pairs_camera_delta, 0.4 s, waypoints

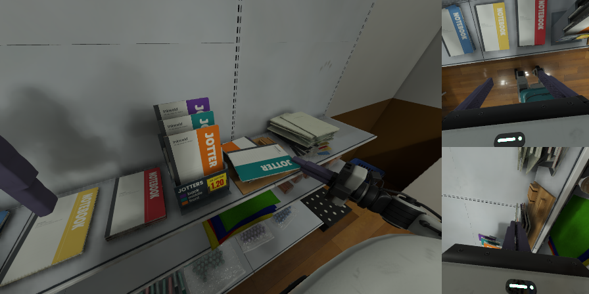R 258 51 509, -70 -42 58, 1 80 59, 5. L -270 83 146, 0 81 59, 88 -28 38, 128. Base. Head -28 36. Camera 417, 0 -81 -59

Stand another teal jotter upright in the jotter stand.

R: position x=-2 y=-76 z=-77 rotation rx=+19.0 ry=-11.0 rz=-16.8 grip=-5 | L: position x=+0 y=+0 z=+0 | base forward=+0 left=+0 turn_left=+0.0 | head pan=+0.1 tilt=+0.0
